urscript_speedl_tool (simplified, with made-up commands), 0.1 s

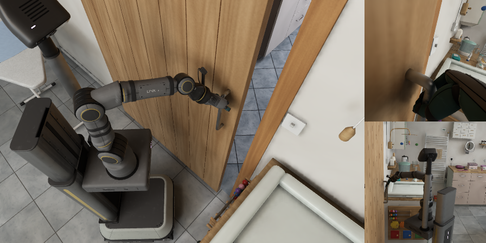R 136 787 585, 35 84 42, 78 -1 -63, 0, tips 14 26 104, 17 32 100, 4 42 101. Camera 1894, -3 84 54, 100 4 0

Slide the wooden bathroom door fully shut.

speedl(in_tool([-0.009, 0.135, -0.006, -0.04, -0.01, 0.14]), a=5)
rq_move(255)
set_thumb([0.000, 0.000, 0.000])
set_index([0.000, 0.000, 0.000])
set_middle([0.000, 0.000, 0.000])
